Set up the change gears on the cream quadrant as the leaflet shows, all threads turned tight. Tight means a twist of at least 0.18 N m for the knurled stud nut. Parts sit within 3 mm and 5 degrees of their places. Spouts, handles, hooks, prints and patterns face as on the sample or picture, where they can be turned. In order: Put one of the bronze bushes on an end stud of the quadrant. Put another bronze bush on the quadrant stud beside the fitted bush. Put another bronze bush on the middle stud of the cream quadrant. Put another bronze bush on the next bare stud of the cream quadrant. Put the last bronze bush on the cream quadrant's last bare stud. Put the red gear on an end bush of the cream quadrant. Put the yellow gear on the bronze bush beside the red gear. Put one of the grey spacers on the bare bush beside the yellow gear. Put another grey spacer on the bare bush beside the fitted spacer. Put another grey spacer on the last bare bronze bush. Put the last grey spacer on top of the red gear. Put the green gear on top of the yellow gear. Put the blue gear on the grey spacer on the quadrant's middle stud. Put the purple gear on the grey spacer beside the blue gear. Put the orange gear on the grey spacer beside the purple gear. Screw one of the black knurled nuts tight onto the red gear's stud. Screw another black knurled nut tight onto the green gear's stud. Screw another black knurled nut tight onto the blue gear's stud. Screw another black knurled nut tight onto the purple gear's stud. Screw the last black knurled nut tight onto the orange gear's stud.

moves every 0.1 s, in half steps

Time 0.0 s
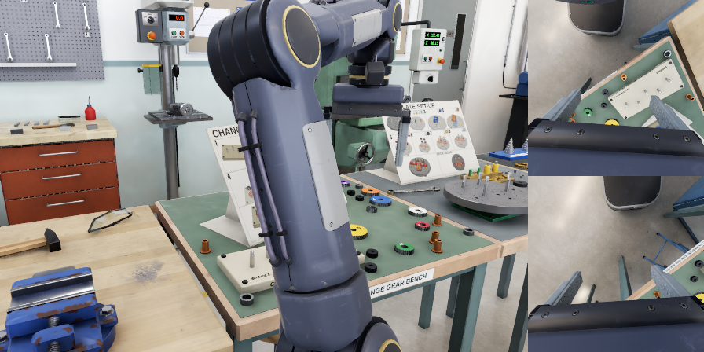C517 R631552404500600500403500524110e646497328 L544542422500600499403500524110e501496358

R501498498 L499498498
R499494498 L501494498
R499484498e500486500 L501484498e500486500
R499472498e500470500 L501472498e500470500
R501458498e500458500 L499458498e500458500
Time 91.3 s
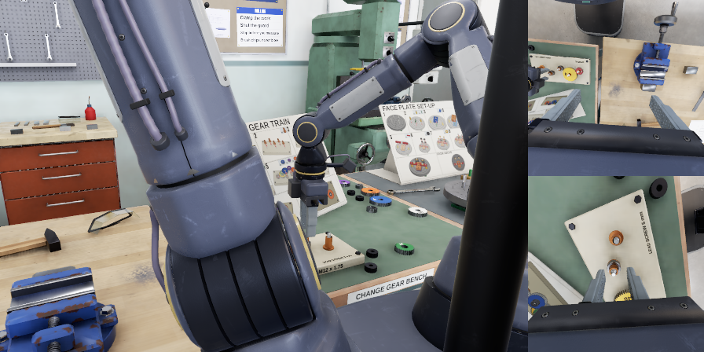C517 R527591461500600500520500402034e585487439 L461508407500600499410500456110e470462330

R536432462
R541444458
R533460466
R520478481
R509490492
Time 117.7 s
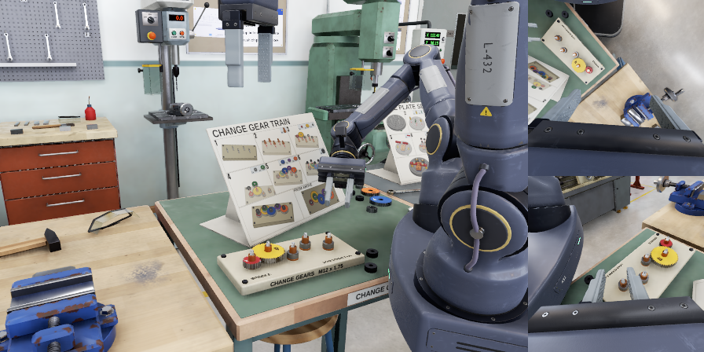C517 R543578468478550416403500525034e613503546 L496508405501600500467500405110e557463357

B481505489
B466509480
B455513473
B453513473
B459511476
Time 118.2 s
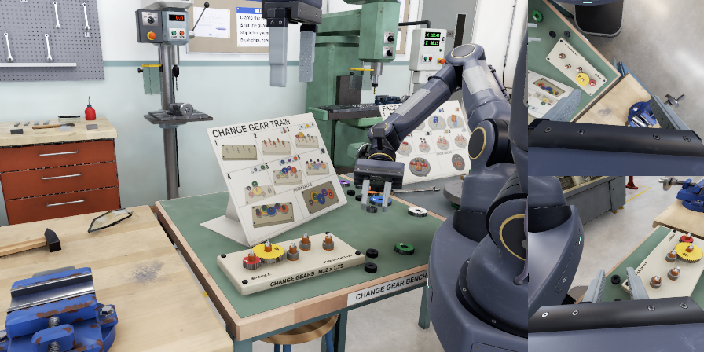C517 R565578460471550418406500533034e637503534 L514507402500600500460500408110e568463350

B472507484
B488503493
hold
hold
hold
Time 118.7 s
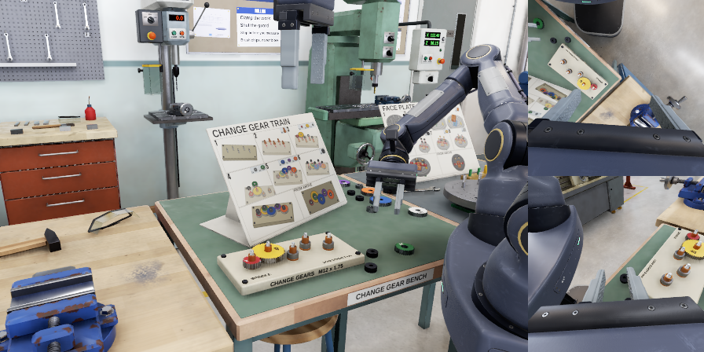C517 R569578459470550419406500535034e646503530 L516508402501600500458500409110e571463348

hold
hold
hold
hold
R504504522509492496507
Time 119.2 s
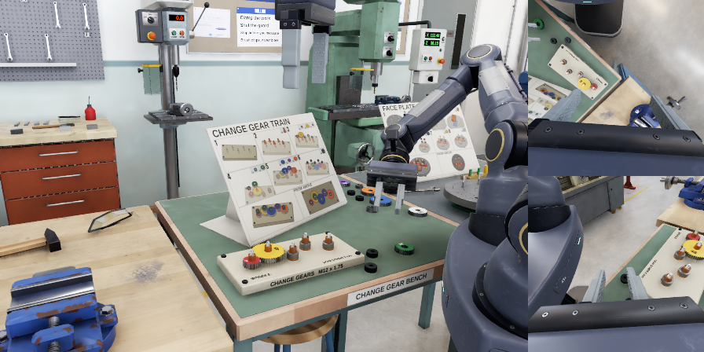C517 R569578459470550419406500534034e646503530 L516508402501600500458500409110e571463348

R509508548518486495500
R513510579523482494500
R515514598523482494500
R515516613524482495500e496486491
R517516615524482495500e494496498
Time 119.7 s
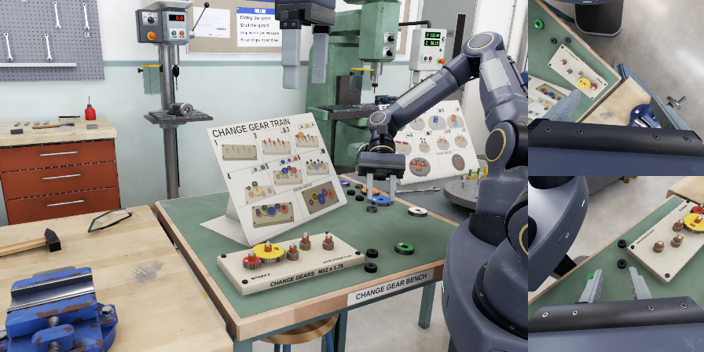C517 R572582484486567428402499519041e644496525 L516508402501600500458500409110e571463348

R517516613524484495500e491500502
R517516615524482496500e489502503
R515516613523482498500e488508505
R517516615525482499500e487512509
R517516613525482499500e488514511
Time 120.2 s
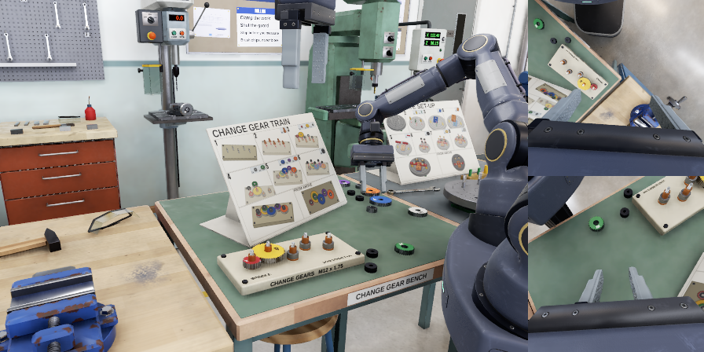C517 R576586514498582442400499503041e642497526 L516508402501600500458500409110e571463348

R517516615525482499500e486516513
R516516617525482499500e484518512
R515514615525482501500e486520513
R516514617526482503500e488524513
R514514617526482503500
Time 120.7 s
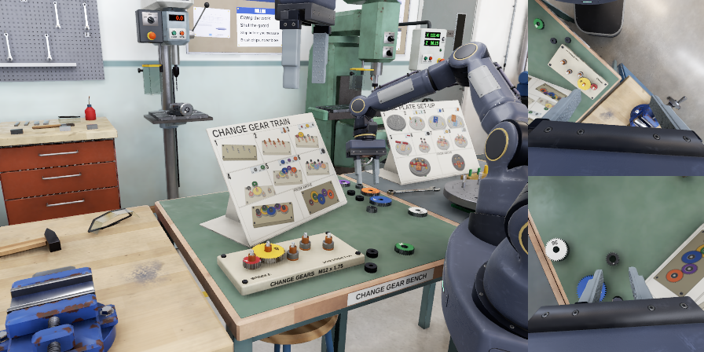C517 R580590542504591460401500489041e638502530 L516508402501600500458500409110e571462348

R515516615526482503500
R513514614524482505500
R516514617526482505500
R515514615526482505500e489538518
R513516612525482507500
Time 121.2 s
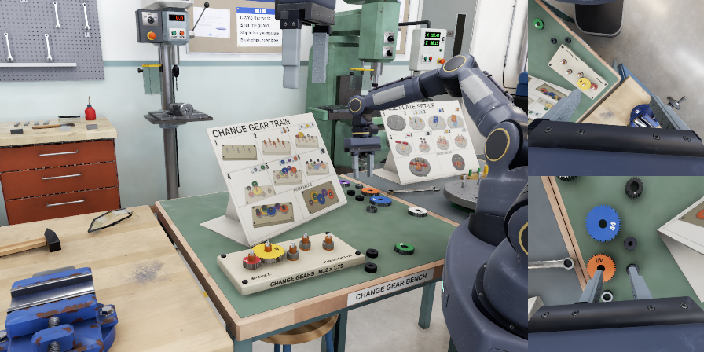C517 R584594576505598483404500471041e635510533 L516508402501600500458500409110e571463348

R512518603524482509500
R507518575524482509500
R505518547523484509500
R502512521515490506500
hold
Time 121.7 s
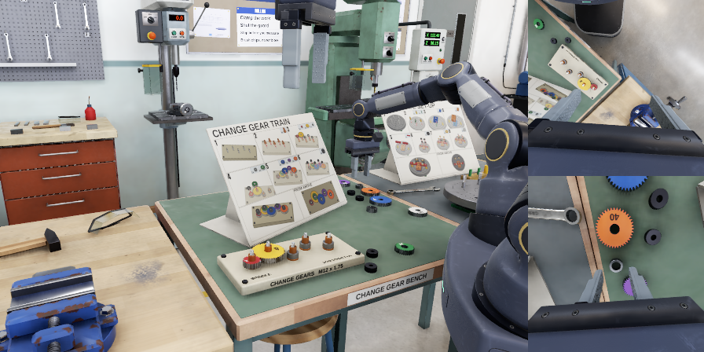C517 R586598591500600500408500460041e635515535 L517508402501600500458500409110e571463348

hold
R501498498
R501500498
R501512496
R501526496
R501536496
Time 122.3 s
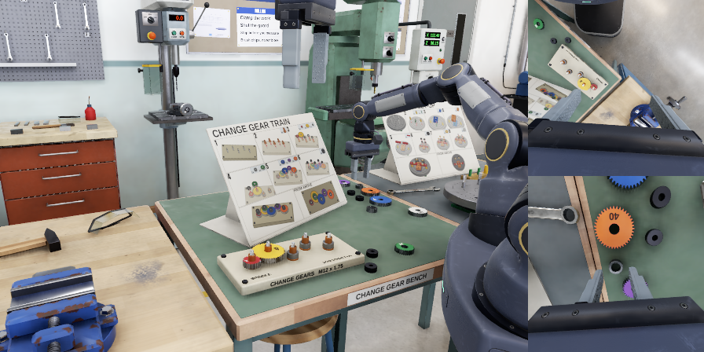C517 R585601591500600500408500460041e635516536 L516508402501600500458500409110e571463348

R501536498500500500488
R501528498
R501522498
hold
R501502496
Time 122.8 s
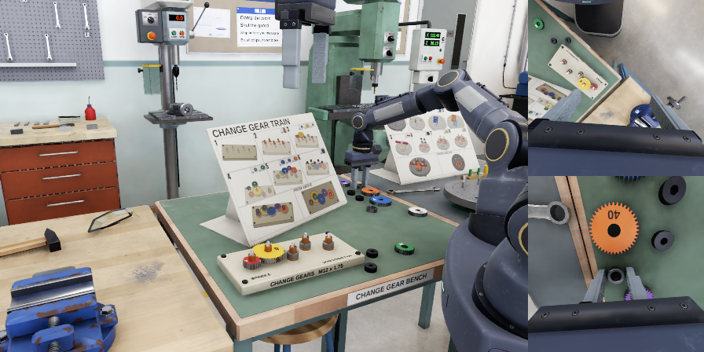C517 R585609591500600500408500460032e634520537 L516508402501600500458500409110e571463348

hold
R502498499500500500471
hold
hold
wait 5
R501496496
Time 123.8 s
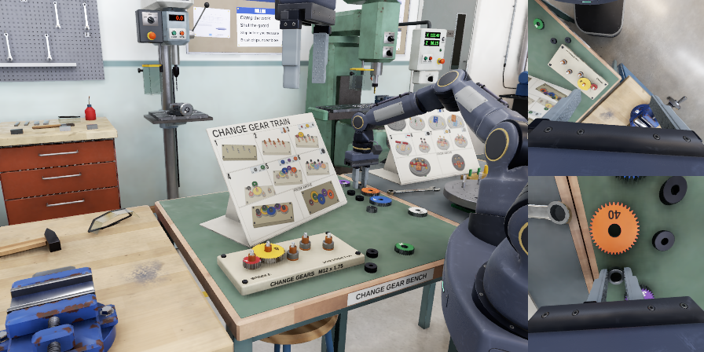C517 R586609591500600500408500460025e634520537 L516508402501600500458500409110e571463348

hold
hold
hold
R501474496502496501500
R499448496502490501500e510478495
R496418493500480500500
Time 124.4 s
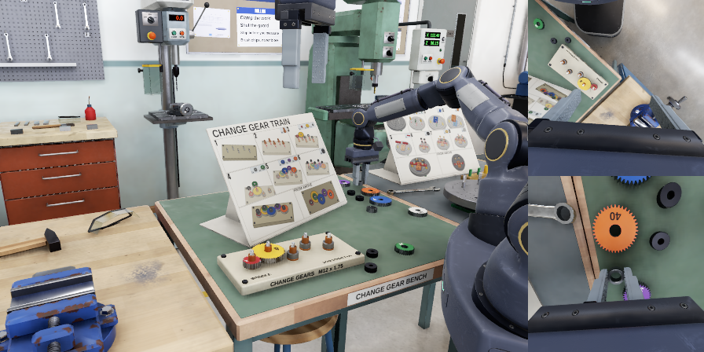C517 R585604590500600500410500457025e636517536 L516508402501600500458500409110e571463348

R492402483498472499500
R482394468500468500500
R473408449500468500500
R460438428500468500500e502454478
R450470413500468500500e499466483
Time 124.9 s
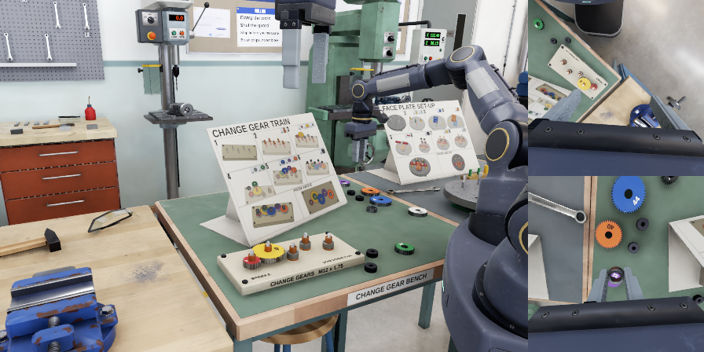C517 R580582580500600500425500434025e637503530 L516508402501600500458500409110e571462348

R443490402500468500500e492474485
R443496402500470500500
R443500400498468499500
R443500402500468500500
R443502402500468500500e474494497
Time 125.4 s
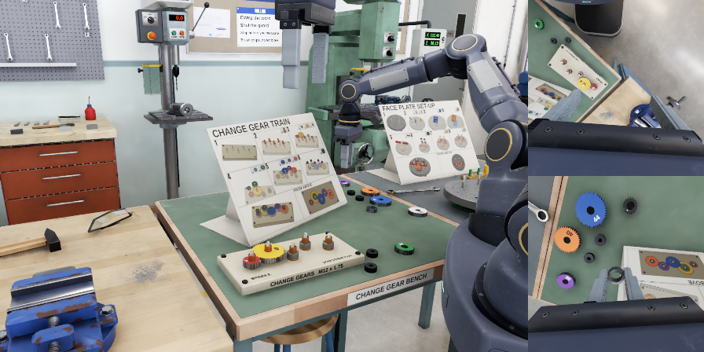C517 R564581555500600500447500415025e633497526 L516508402501600500458500409110e571463348

R443500400500470500500e470498497
R442500398498468501500e463500498
R443500402499468502500e457502496
R441500400500468500500e451506496
R443500400500468500500e445510495
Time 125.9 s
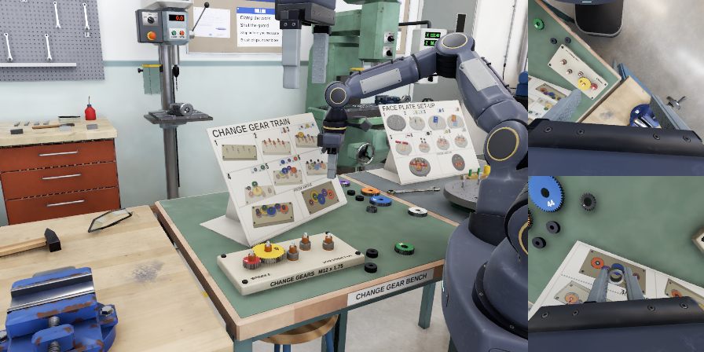C517 R549581529500600500474500404025e623497525 L516508402501600500458500409110e571463348

R443500400500468500500e442512494
R445502403500470500500
R443500400500468500500
R445500403498468499500
R443500402498468501500e426522481
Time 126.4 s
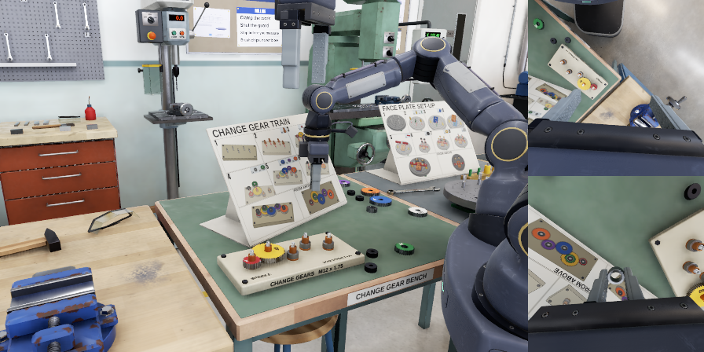C517 R534582504500600500503500400025e606499522 L516508402501600500458500409110e571463348

R441502402499468502500e423526478
R445502403500470500500e423524470
R442500398500468500500e420524460
R441500400499468502500e422526454
R443500402499468502500e425524449
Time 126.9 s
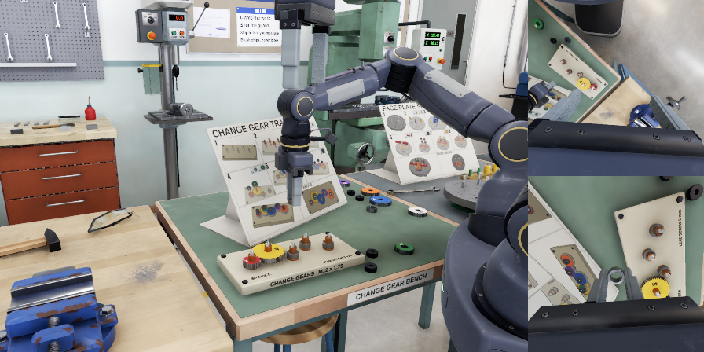C517 R518583478500600500531500405025e586506513 L516508402501600500458500409110e571463347

R443502402500468500500e425528443
R445502403500468500500e427528435
R443502400499468502500e429528428
R445504403499468502500e435530423
R449516410499468502500e441536425
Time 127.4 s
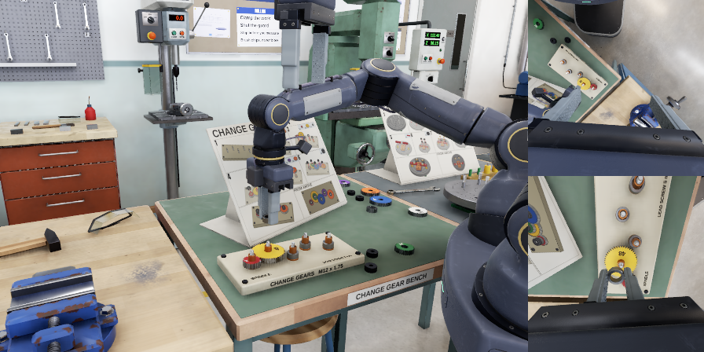C517 R504583455500600500555499416025e567513496 L516508401501600500458500409110e571463347

R456530423499468502500e448540429
R472536452499468502500e467536455
R488536478499470502500
R497522495499482502500
hold
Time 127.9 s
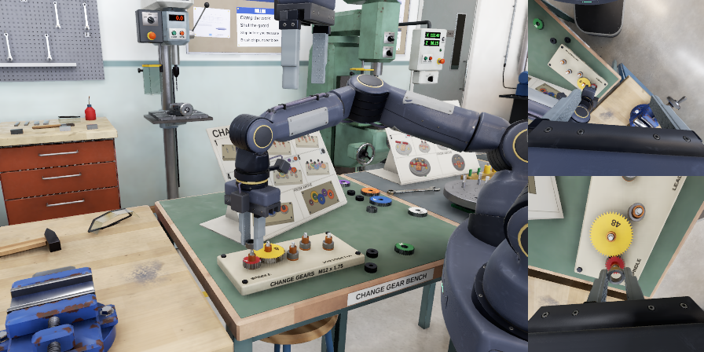C517 R495592441500600500576500435025e559521485 L516508401501600500458500409110e572463347

hold
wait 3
R504500501
R503500503
hold
hold
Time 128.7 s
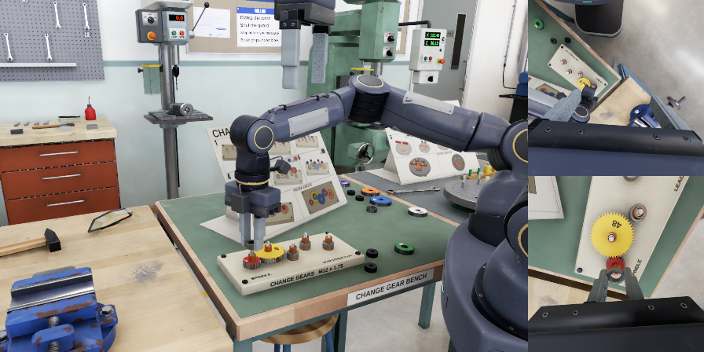C517 R496592441500600500576500435025e559521486 L516508401501600500458500409110e571463347

R504498501
hold
R502502501
R502508501
R502514501
R502516501
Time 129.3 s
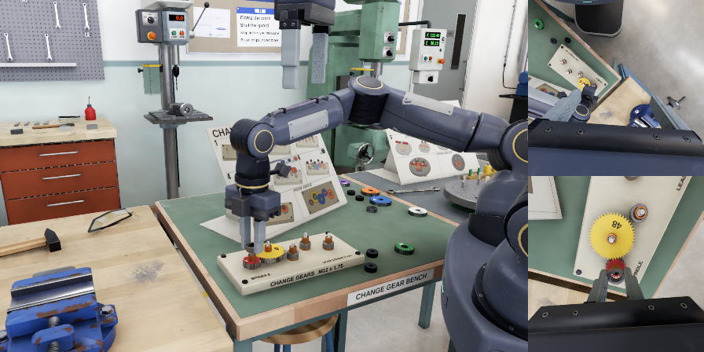C517 R496594441500600500576500435025e559521486 L516508401501600500458500409110e571463347

R502514501
R502514501
R502514501
R502516499
R502514499
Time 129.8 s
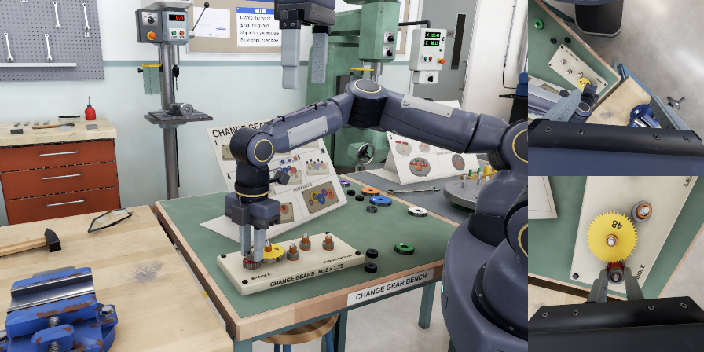C517 R496599441500600500576500435025e558523486 L516508401501600500458500409110e571463347

hold
hold
hold
R502498501500500500510
R502498501500500500509
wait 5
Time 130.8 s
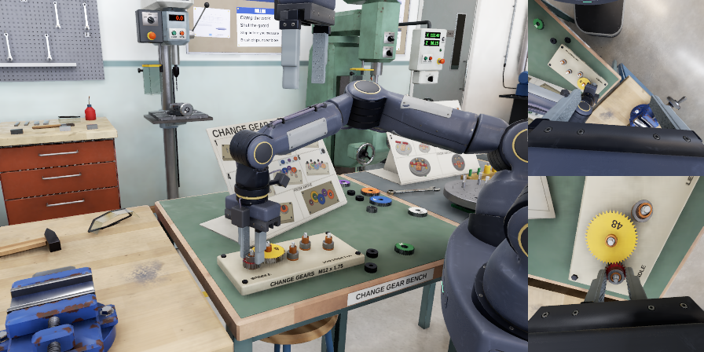C517 R496599441500600500576500435034e558524486 L516508401501600500458500409110e571463347

hold
R504488501
R504468501
R515452504502506501526
R536446512502516501500e521466527
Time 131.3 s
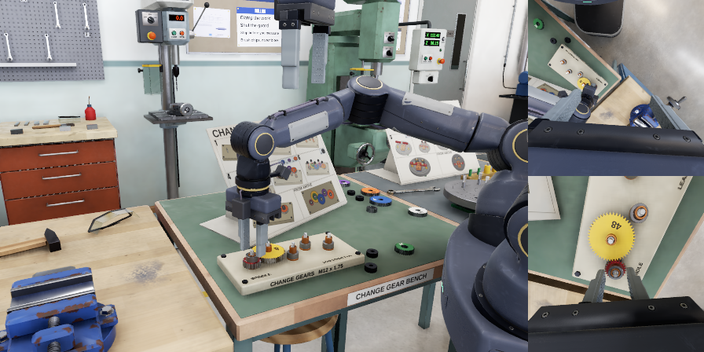C517 R497594441500600500575500434034e560520486 L516508401501600500458500409110e571463347

R562456522500524500500
R585474529498524499500
R603486534498524499500
R608494535501524498500
R610498536501526498500e564462558
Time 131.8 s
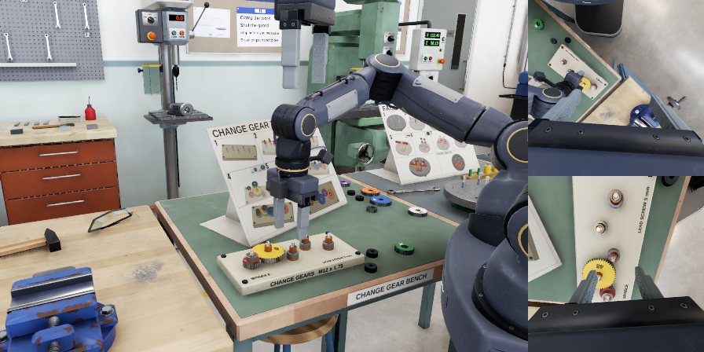C517 R518587449499600500560500420060e573508501 L516508401501600500458500409110e571463347

R608500535501526498500e567466555
R608500535498526499500e572462548
R607500533498524499500e574460540
R609498534501524498500e579460535
R608498535501524498500
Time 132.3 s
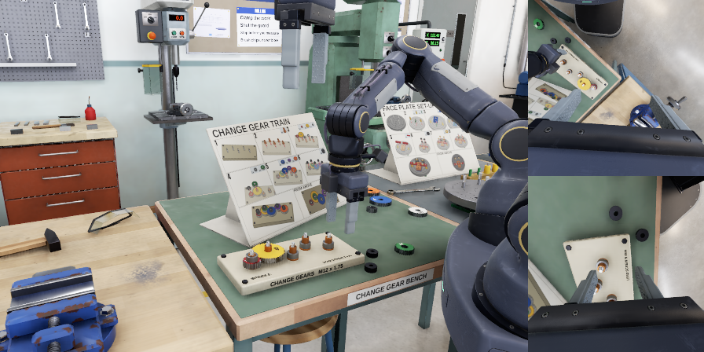C517 R546587458500600500540500408060e592498513 L516508402501600500458500409110e571463347

R607498535500524500500
R605500532500524500500
R607502533501526498500e593456508
R605504534499524498500e596460501
R597518532498524499500e584468497
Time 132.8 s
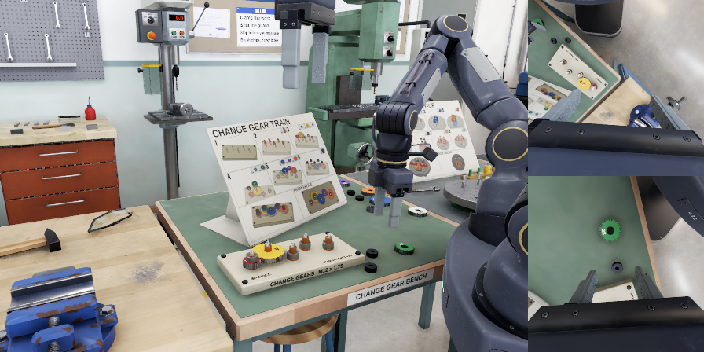C517 R574588467500600500518500402060e617486516 L516508402501600500458500409110e571462348

R578538525500524500500e546488499
R554548516501524498500
R527544508501524498500
R510530501500518500500
R504514499500510500500
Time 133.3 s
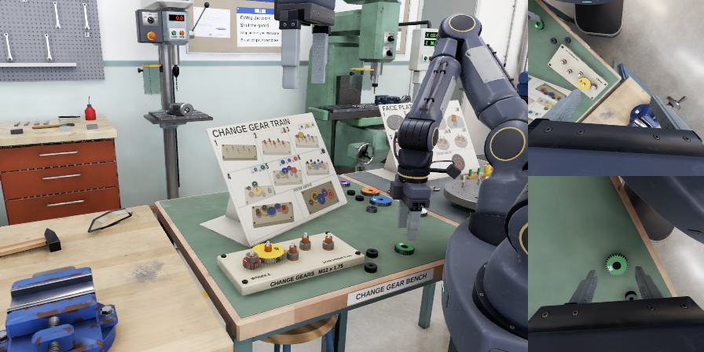C517 R586598471500600500498500400060e621486517 L516508402501600500458500409110e571463348

hold
hold
hold
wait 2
R499500498
hold
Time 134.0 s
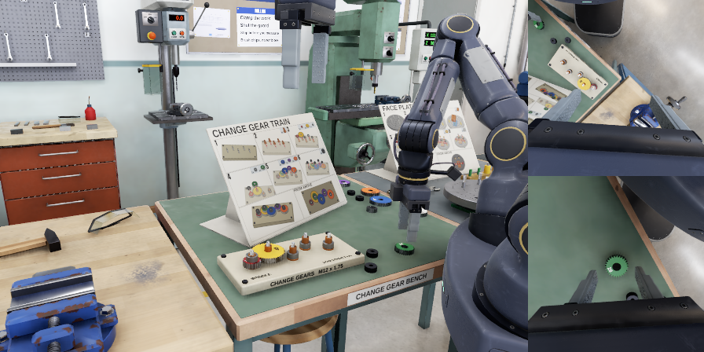C517 R586599471500600500496500400060e620487517 L516508402501600500458500409110e571463348

hold
hold
R501512498
R501526498
R501536498
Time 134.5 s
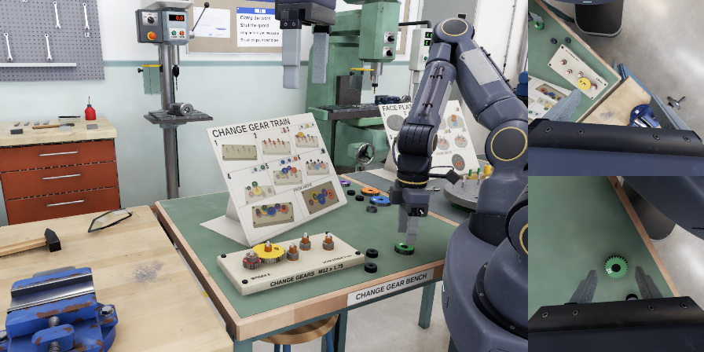C517 R586601471500600500496500400060e617489519 L516508402501600500458500409110e571463348

R502536501502500501488
R502530499
R502522499
R502512499
hold
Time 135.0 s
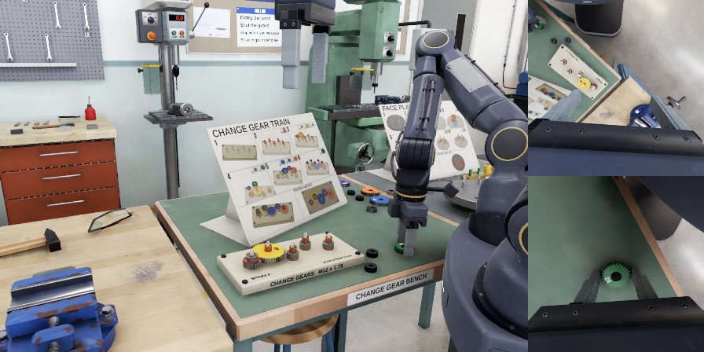C517 R586608471500600500496500400048e610496521 L516508402501600500458500409110e571463348

hold
R500498500500500500460
R500498500500500500460
R501498498500500500490
R502498499500500500490
R502498499500500500490
hold
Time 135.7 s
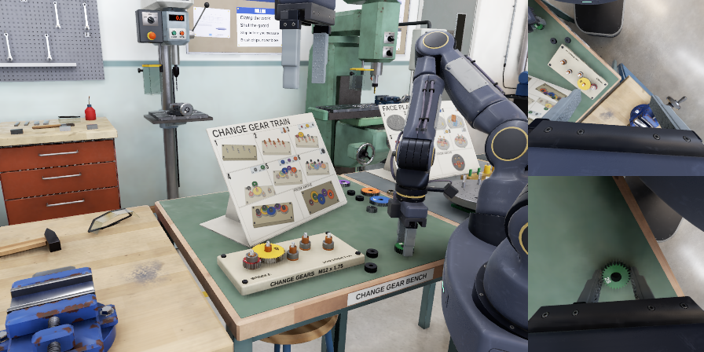C517 R586608471500600500496500400044e610496521 L516508402501600500458500409110e571463348

hold
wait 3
R501478498e520484495
R498454499500498500500e540460483
R488428497500496500500e555440468
R473412492500494500500e555438462
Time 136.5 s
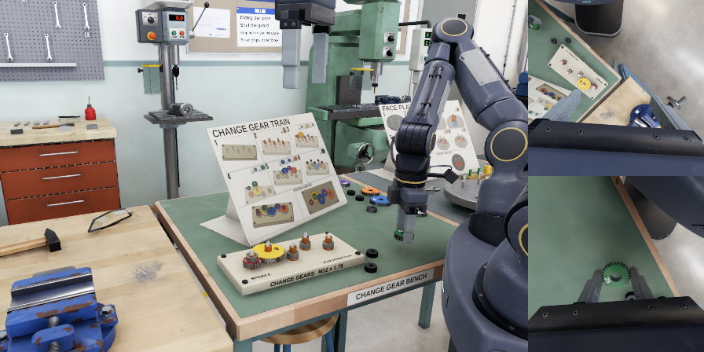C517 R584598471500600500498500400044e617488518 L516508402501600500458500409110e571463348

R448420485500494500500e522464473
R425442480500494500500e477496491
R407470477498494499500e434526506
R397490474500494500500e413538506
R395500474499494502500e407544498
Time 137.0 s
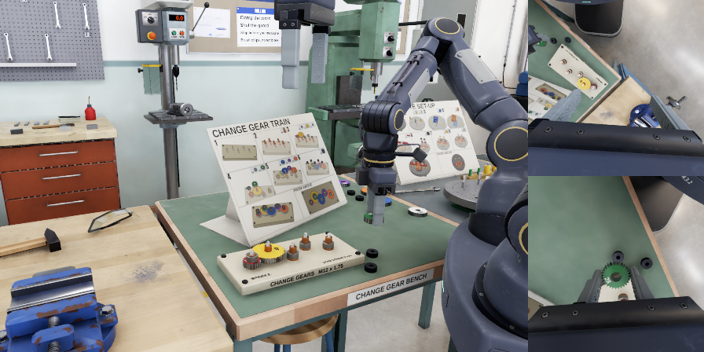C517 R562587465501600500503500400044e609488515 L516508402501600500458500409110e571463348

R393500473501494502500e412542489
R393498473501494502500e415542484
R393500473500494500500
R395500474499494502500
R395500474499494502500
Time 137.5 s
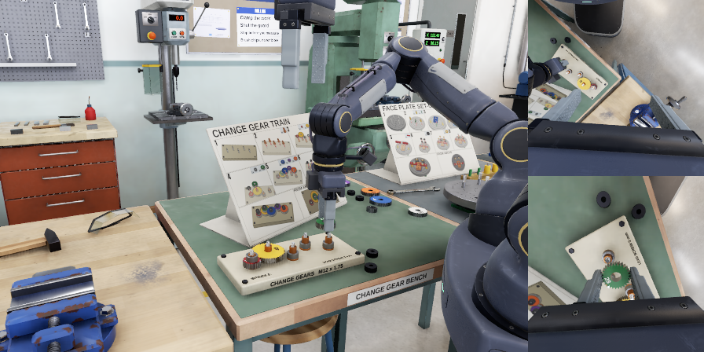C517 R533588458501600500509500400044e587499510 L516508402501600500458500409110e571463348

R395498474501492502500
R395498474501492502500e430544455
R399504475499494502500e434548454
R410510478499494502500e442546454
R434516485501494502500
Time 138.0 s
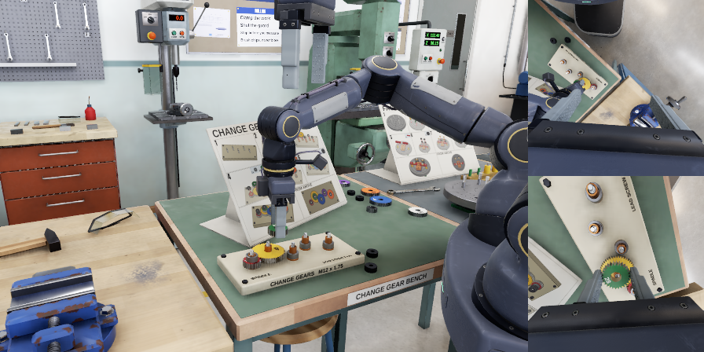C517 R507589452501600500515500401044e570511498 L516508401501600500458500409110e571463347

R463518491501494502500
R486512498
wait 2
R502498501
hold
R502506499
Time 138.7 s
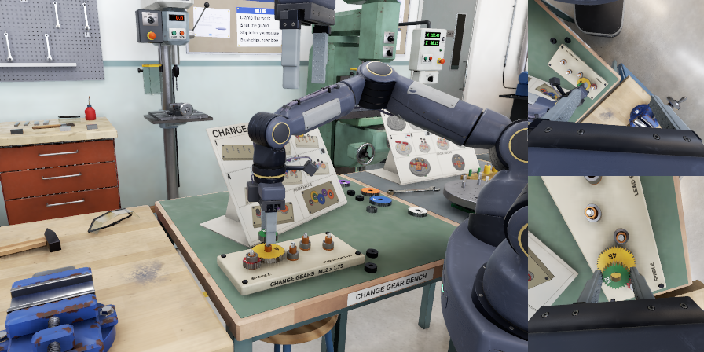C517 R504592452500600500517500401044e566514495 L516508401501600500458500409110e572463347

R502512499
R502516501
R502514501
R502514501
R502514501
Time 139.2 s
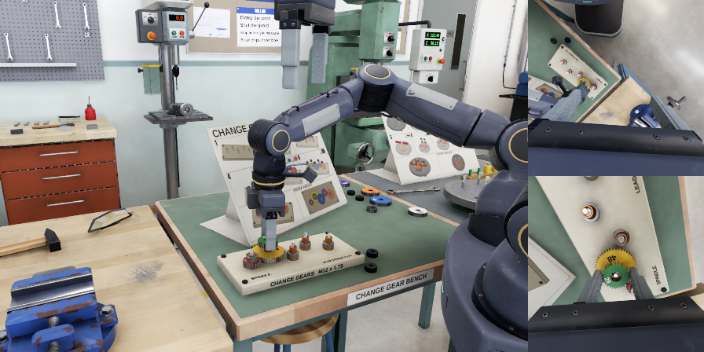C517 R504596451500600500517500401044e565516495 L516508401501600500458500409110e571463347

R502514501
R500516500
R500510500
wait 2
R502500501500500500510
hold
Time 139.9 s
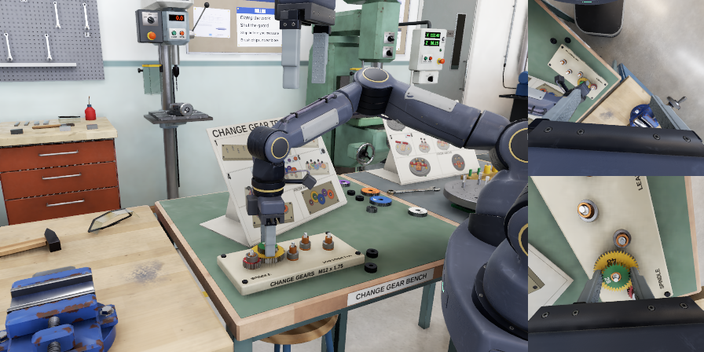C517 R504599452500600500517500401044e565517495 L516508401501600500458500409110e571463347

hold
hold
hold
R502498499
R502486499
R502466499
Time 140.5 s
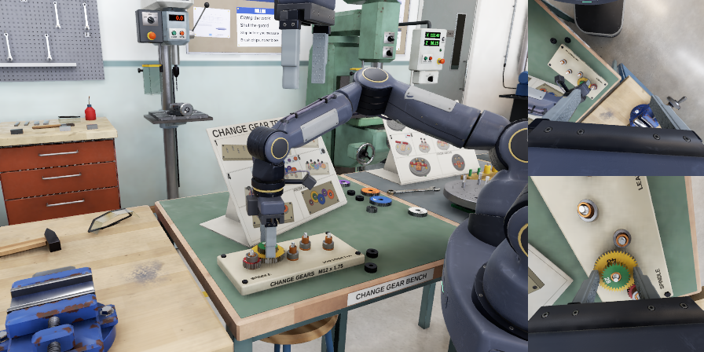C517 R504599452500600500517500401054e565517495 L516508401501600500458500409110e571463347

R510452509500498500530
R525450528500494500500e530474532
R546460551500494500500e544474550
R563476570500494500500e560472565
R573494579500492500500e570474568
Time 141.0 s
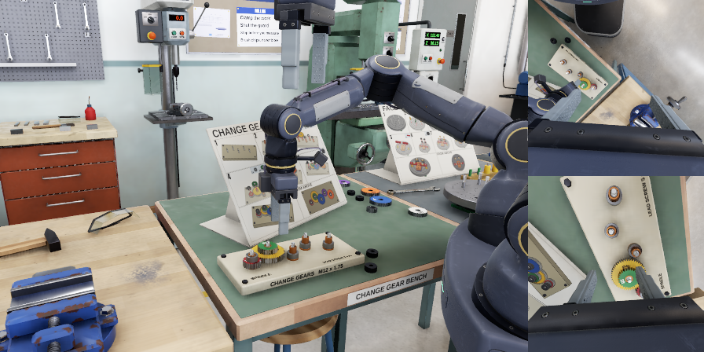C517 R512588461500600500521500402069e574509504 L516508401501600500458500409110e571463347

R575504580500492500500e573480565
R576506582500492500500
R574506582498492499500
R575506580499494498500
R575506580501494498500e580488542
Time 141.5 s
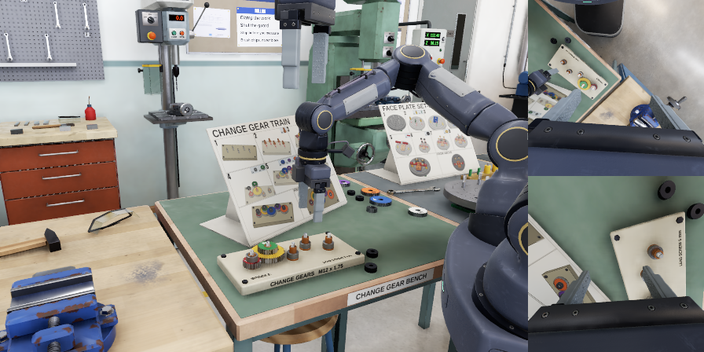C517 R531590483500600500528500404084e595503519 L516508402501600500458500409110e571463347

R573506579500494500500e583490536
R574506582500492500500e587488531
R574504582500492500500e585486522
R576506582501492498500e584486518
R575506580501494498500e580486511
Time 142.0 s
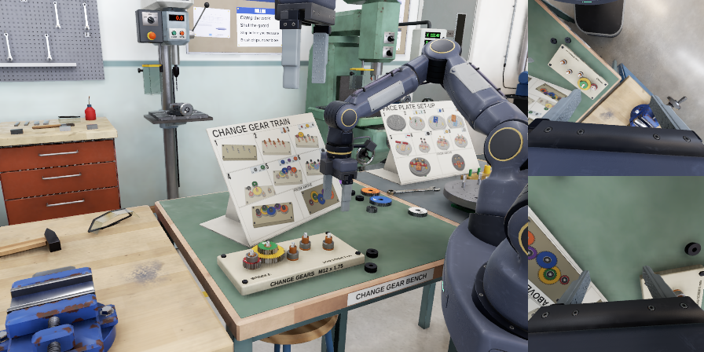C517 R551592504500600500534500406084e618500527 L516508402501600500458500409110e571463348

R573506579500494500500e579490506
R574506582500492500500e580492504
R575506580500492500500e575494501
R575504580502494501500e570494495
R575506580502494501500
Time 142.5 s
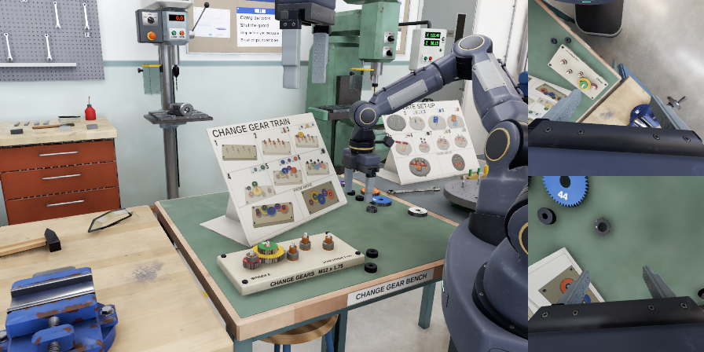C517 R570594526500600500540500408084e639497527 L516508402501600500458500409110e571463348

R573506579500492500500
R574506582500492500500
R571506579500492500500e551508496
R568508574502494499500e546514499
R554512557502494499500
